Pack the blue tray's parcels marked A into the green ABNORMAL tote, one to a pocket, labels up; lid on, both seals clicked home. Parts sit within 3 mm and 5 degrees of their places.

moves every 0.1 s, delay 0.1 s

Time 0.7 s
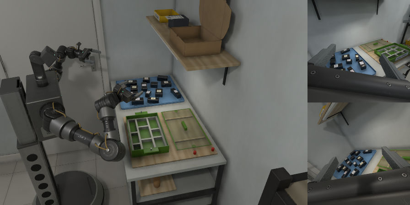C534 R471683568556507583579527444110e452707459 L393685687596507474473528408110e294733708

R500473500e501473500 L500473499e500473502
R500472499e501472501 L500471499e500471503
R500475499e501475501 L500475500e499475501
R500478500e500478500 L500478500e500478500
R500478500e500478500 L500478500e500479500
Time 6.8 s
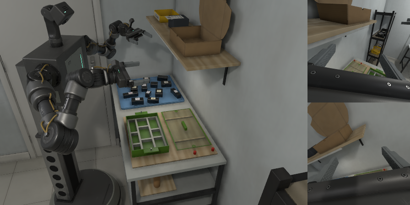C534 R489624496591507542539527412110e417648414 L486637635566508425425512435110e410683704

L519565490481491523500
L520564497482487523496
L521564507484482522500
L522563516487478521490
L520560524491475520500e483528473
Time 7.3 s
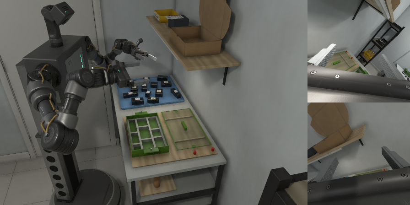C534 R489624496591507542539527412110e417648414 L495669632574512434442462428106e403705689

L518559531493473519496
L514556537495471518500
L509555542497470518495
L502551546499470517500
L497549549501470516497
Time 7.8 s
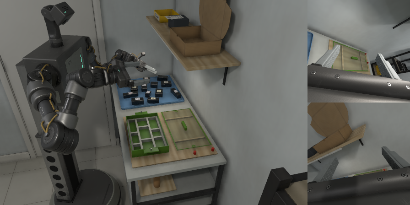C534 R489624496590507542539527412110e417648414 L504699647590533471495441419091e394716677

L491547553503470516500e491511483
L486543553504470516500e493510483
L481536550505472515500e494509484
L478529546505474513500
L477523541505476512500
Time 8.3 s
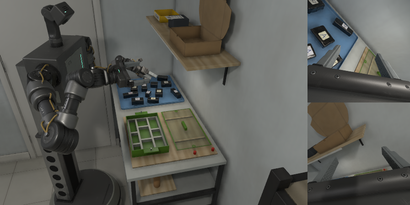C534 R489624496590507542539527412110e417648414 L498722672581557516550450429088e389722668

L477518537505479511500e482491517
L476514533505481510500e480472550
L473513533506480510500e487458564
L468513535506479510500e497459556
L464512535507477511500e503470536
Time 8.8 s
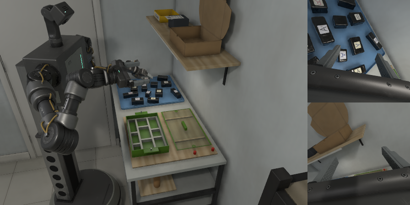C534 R489624496590507542539527412110e417649414 L486732690556568548581468450088e382714681

L458507536508474513500e505480521
L453506533509473514500e504490510
L455508528508475513500e503494506
L462514522507480511500e503497504
L475524514505486508500
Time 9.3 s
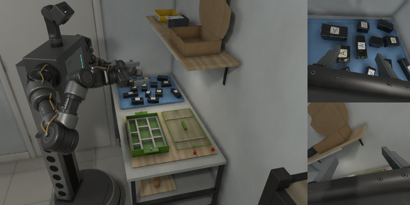C534 R489624496590507542539527412110e417649414 L464738707515567572599492487088e383704692

L485534508503492505500
L495537503
L498536500500499500500
L500528499
L500518499
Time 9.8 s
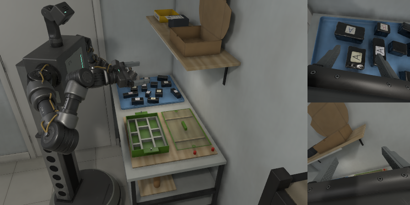C534 R489624496591507542539527412110e417648414 L457754711500564577600500500088e385702694

L500508500
hold
hold
hold
L501505502
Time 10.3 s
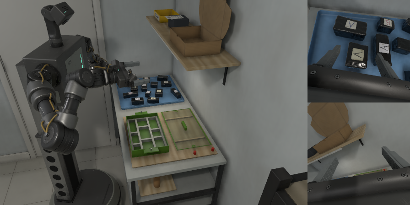C534 R489624496591507542539527412110e417648414 L457758711500564577600500501088e386702694

L501512505
L501519508500499500500
L500522509
L500517507
L500511504
